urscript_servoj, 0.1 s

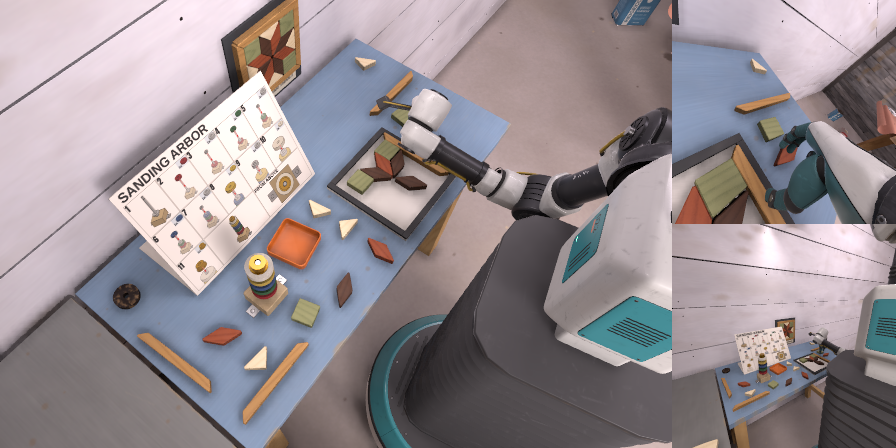R joints 10 12 98 -24 -96 70, 427 -398 65, 0 0 -100, 25 -97 0, 61, tips 15 9 124, 24 85 125, 7 85 125, -10 39 65, -22 40 59. Torso joints 390. Base. Camera 270 437 1051, 19 -44 -88, -90 -44 3
servoj([0.1760, 0.2105, 1.7058, -0.4132, -1.6723, 1.2242])
rq_move(92)
set_thumb([0.015, 0.009, 0.124])
set_index([0.024, 0.085, 0.125])
set_middle([0.007, 0.085, 0.125])
set_ring([-0.010, 0.039, 0.065])
set_little([-0.022, 0.040, 0.059])
set_torso([0.390])
set_base([0.000, 0.000, 0.0000])

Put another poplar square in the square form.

servoj([0.1507, 0.2853, 1.7269, -0.2964, -1.5772, 1.0993])
rq_move(93)
set_index([0.024, 0.084, 0.125])
set_ring([-0.010, 0.040, 0.065])
set_little([-0.022, 0.039, 0.060])
set_base([0.000, 0.000, -0.0005])
